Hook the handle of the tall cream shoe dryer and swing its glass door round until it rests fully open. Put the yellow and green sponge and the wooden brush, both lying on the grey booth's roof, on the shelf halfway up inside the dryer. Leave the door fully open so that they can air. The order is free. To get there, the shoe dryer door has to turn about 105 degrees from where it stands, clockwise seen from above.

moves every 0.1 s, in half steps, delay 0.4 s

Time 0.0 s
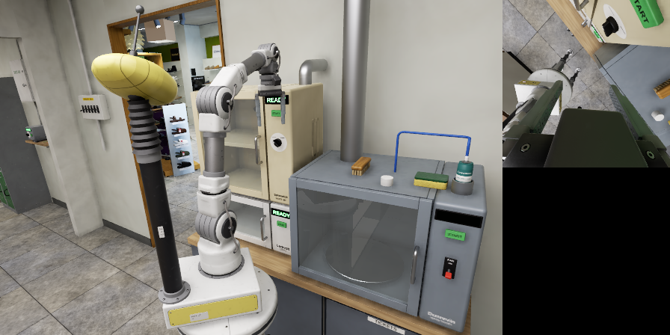C518 R518552531500600500599500517080e475521464

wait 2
R499504506503502498500
R497508514505504494500
R493514522509506492500
R492518530513508491500
R490522534516512489500
R487524538522514487500
R484526543526514489500e481498462
R481526547530514491500e488498455
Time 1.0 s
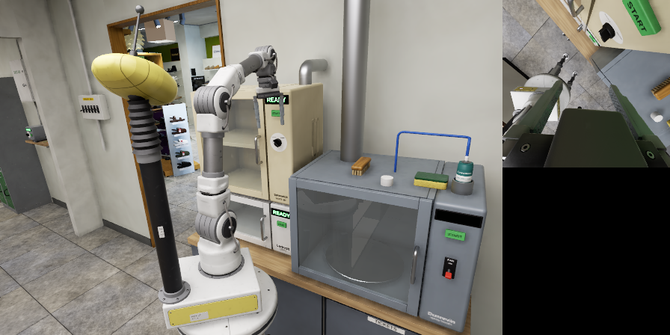C518 R517555535504600505599495513080e474520463

R479528551534512493500e495498450
R478528545537512497500e498500448
R474526540534512500500e503504449
R470524541535510505500e511504453
R469524536533508509500e516504457
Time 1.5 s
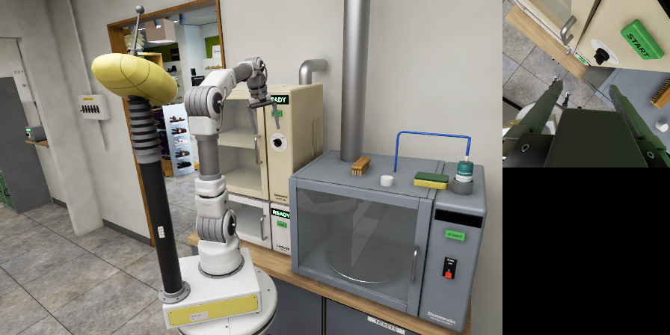C518 R513561546516595525599484498080e469520455

R470522531528506509500e520506462
R471520525524504510500e522506468
R473516521520504511500e519506475
R480514514516502509500e515504480
R486510507512500506500e513502486
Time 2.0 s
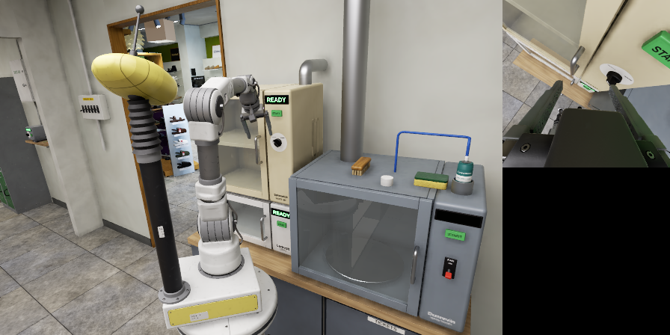C518 R506568556517584551598490485080e471520442

R492504503e507502493
R497500502501500502500
hold
hold
hold
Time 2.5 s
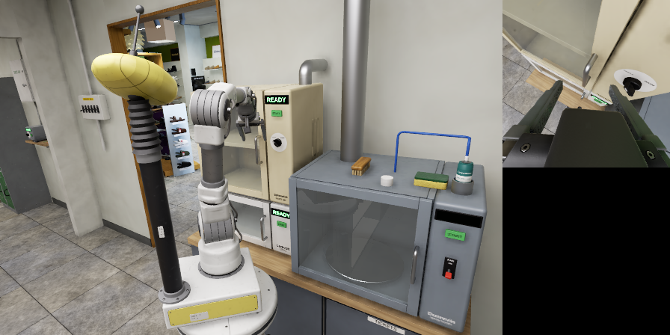C518 R501572560512577563598500482080e475522436

R502520510500500500460
R505540521500500500460
R505550525500500500460
R505550525500500500473
R504550527
R505550528
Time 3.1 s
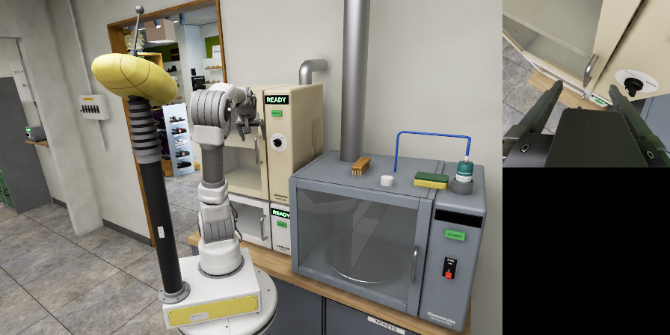C518 R500572560512577563598500482080e475522437

R504542524
R504532517
R501518509
hold
R500500500
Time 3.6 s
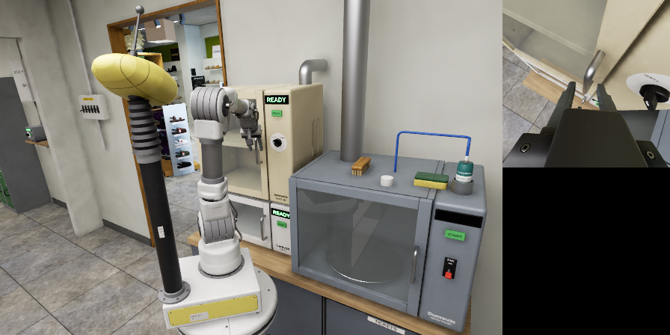C518 R502585567512577563598500482036e474520447

R500500500500500500464
hold
hold
hold
hold
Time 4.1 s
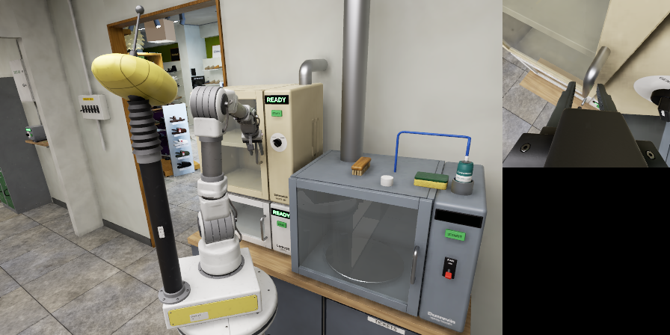C518 R502591570512577563598500482036e473520451

hold
Re512500496
Re520502494
Re523502494
Re521502495
Re521502495
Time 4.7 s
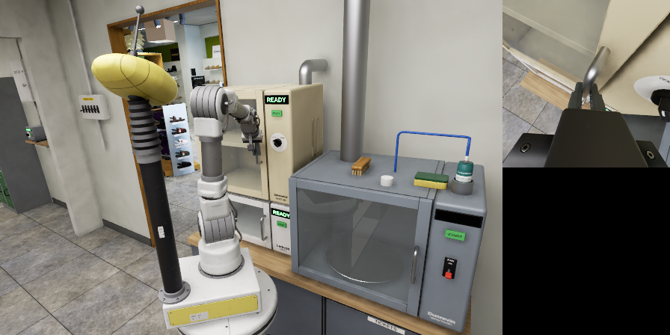C518 R502591570512577563598500482012e473520451

Re523504494
Re527504493
Re530504494
Re531506493
Re534508493
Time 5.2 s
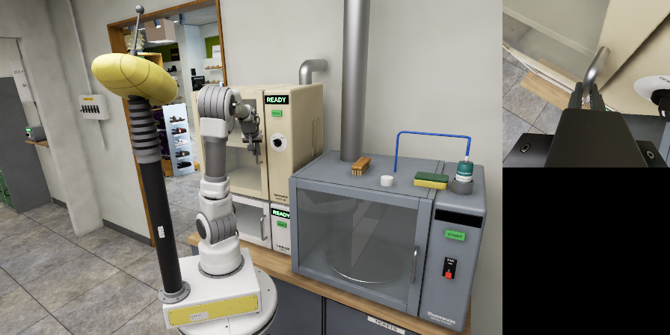C518 R502591570512577563598500482012e478520449

Re539508493
Re540510494
Re541512493
R488498486500504500500
R472500471500510500500
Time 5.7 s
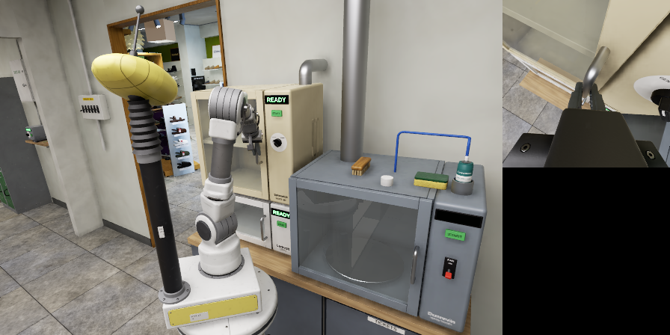C518 R502591570512577563598500481012e486522448

R447498444500518500500e478498457
R421500421499524498500e481502445
R421500428499526498500e483504451
R423500439497522499500e487502463
R412500437497518499500e490502475
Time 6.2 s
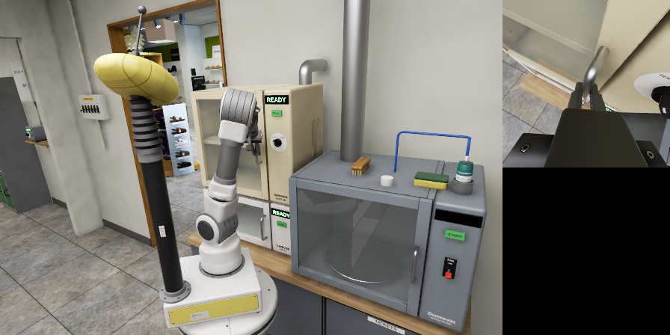C518 R502591570514576563597500478012e491523445

R407500440497510499500
R407500450497506499500
R404500452497504499500
R397500457497502499500
R396500463497502499500
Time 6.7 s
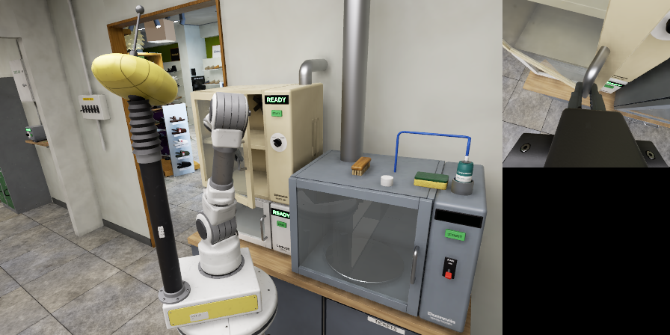C518 R481591551528576559590500456012e487524433

R396500470497502499500
R392500475497502499500
R390500482497502499500
R389500487497504499500
R389500494497502499500
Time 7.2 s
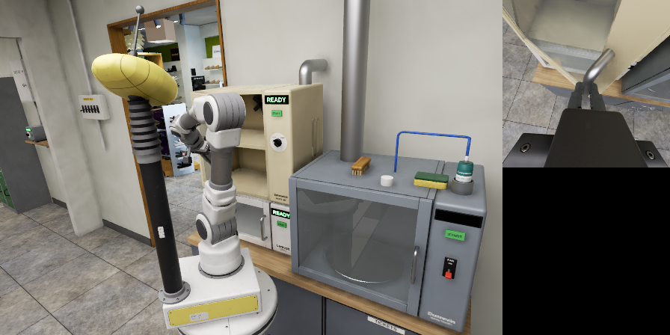C518 R457591539532576557587501450012e483523434

R388500500497502499500
R391500508497502499500
R391500512497502499500
R393500518497502499500
R397500523497504499500e416518561
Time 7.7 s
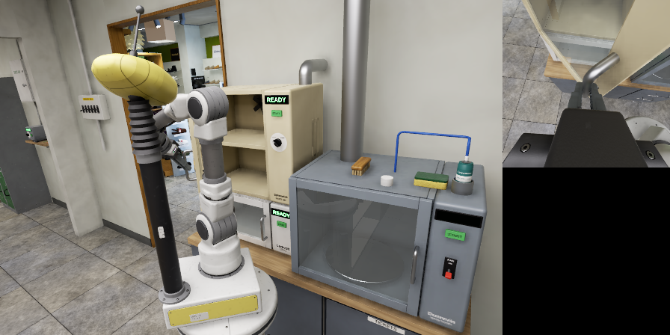C518 R429591534535576555584501445012e471520447

R397500530497504499500
R396500536497502499500
R401500540497502499500
R408500542497502499500
R418500543497502499500
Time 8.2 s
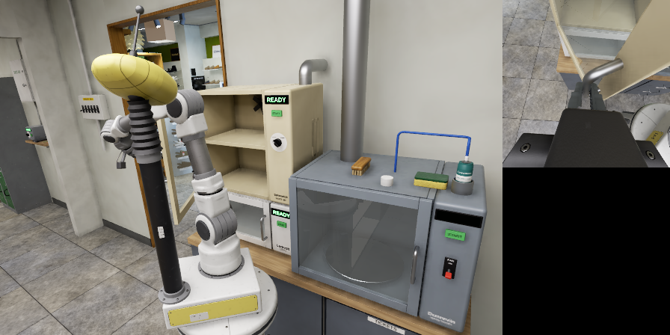C518 R404591536537576553581501442012e451522465

R429500542497502499500
R446500535497502499500
R461500527
R477500516
hold
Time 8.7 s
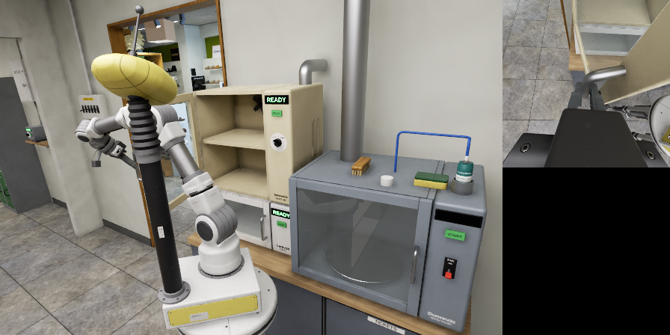C518 R376591546540576551578501437012e428533478

hold
hold
R498500501497498499514
hold
hold
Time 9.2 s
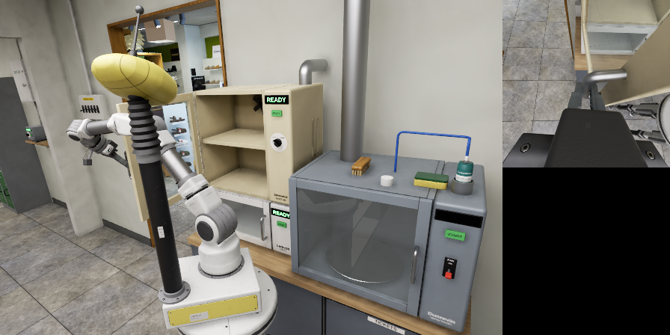C518 R367591552541576550576501436012e418541484

hold
R498500497
R481498479
R462498456500500500474
R476498434500494500500
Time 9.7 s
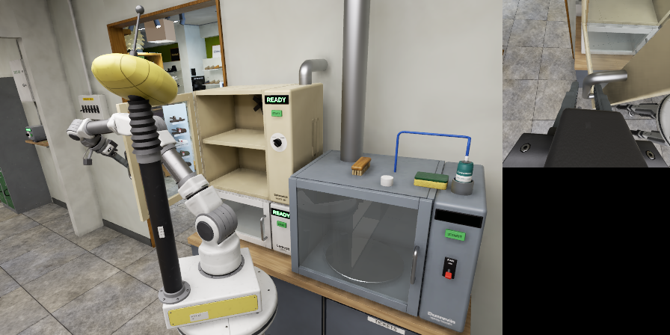C518 R367591552541576550577500436026e418541484

R511496424500484500500
R549492427500476500500
R568498440500472500500
R575502468500468500500
R574500490497464499500
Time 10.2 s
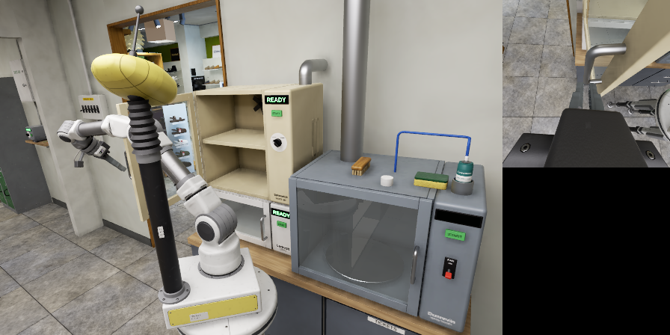C518 R362591544540577550578500438002e416541481

R550500519497462499500
R520502542500464500500
R488502550500470500500
R464500542499476498500
R449500538500476500500
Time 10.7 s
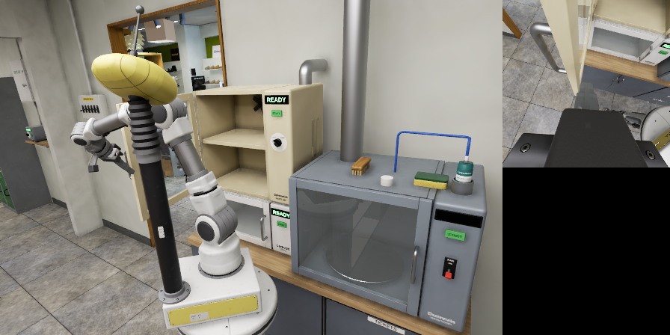C518 R378590532525576560592500461000e442525467

R442500540500470500500
R441500541500464500500
R440500544500462500500
R441500545501462502500
R442500550501462502500
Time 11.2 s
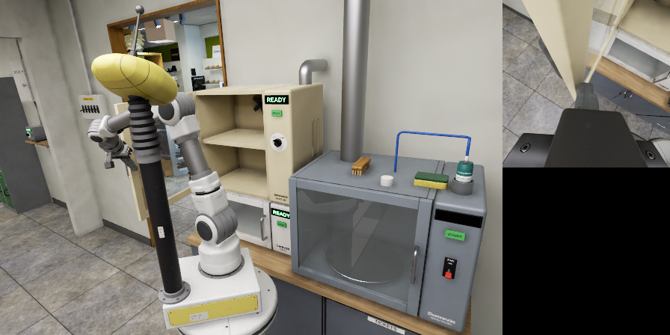C518 R376590541510577563599500485000e446524467

R445500550500462500500
R448500548500464500500
R458500541501472502500
R470500531501482502500
R483498517
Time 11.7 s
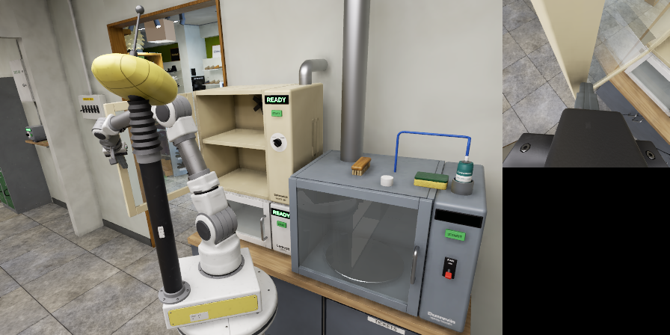C518 R359590554487577563598500521000e442526474

R492500506
R499500498500500500500
hold
R503500498
R526500482
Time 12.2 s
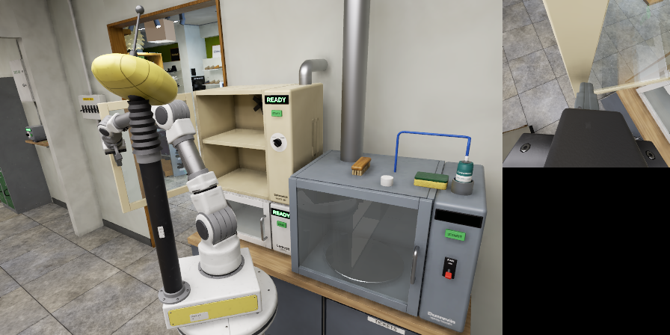C518 R350590564474577559591500541000e439530482

R555500467500502500500
R586498462500506500500
R603498473497508499500
R612500483497510499500
R615500493497512499540
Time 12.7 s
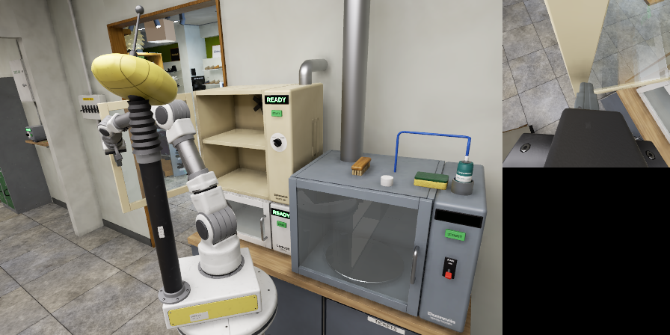C518 R351590562474577559591500541000e440528480

R615500498496514498540
R616500499496514498540
R615500498499514498540
R617500497499514498539
R617500497497514499500
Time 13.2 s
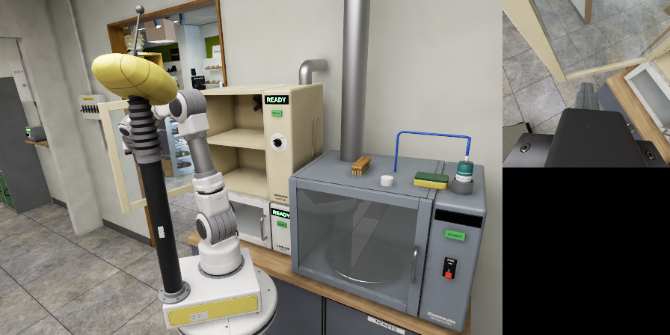C518 R378590556478577560594500535002e456521465

R616500495496514498500
R613500495496514498500
R616500495497514499500
R615500498497514499500
R615500498499514498500
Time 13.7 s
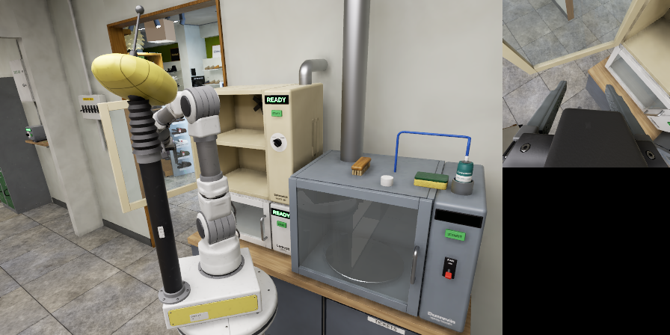C518 R408590555486578561597501523070e468520450

R613500497499514498500
R615498498497514499500
R615500498497514499500
R615500498499514498500
R613498495499514498500
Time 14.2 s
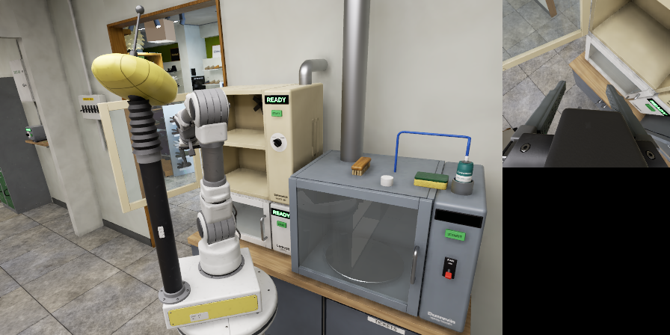C518 R436590554492580560599501512070e475521438

R613498495500516500500
R615498493500516500500
R615498491502514499500
R617496489502514499500
R616496488502516499500
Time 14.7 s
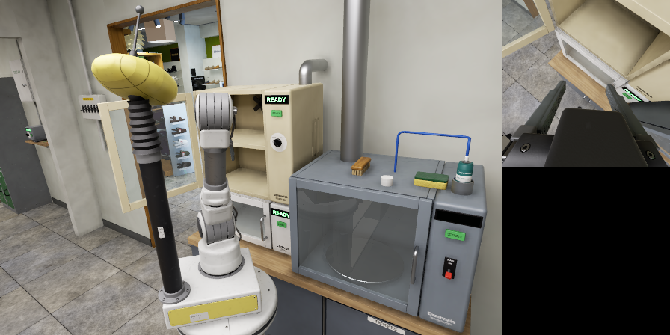C518 R469590553501580559600501498070e478523431

R612496486503516498500
R615496483503514498500
R616494481506514498500
R613494480506514498500
R612494478506516498500e518502502
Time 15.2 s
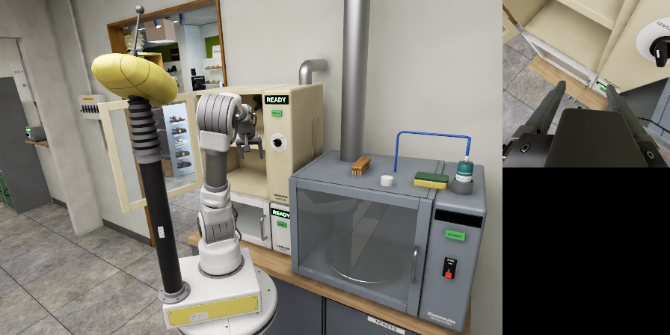C518 R500589550508580560599501485070e480524429

R615494476505516497500
R612494476507514495500
R612492476508516497500
R615492476508516497500
R615492476507516495500
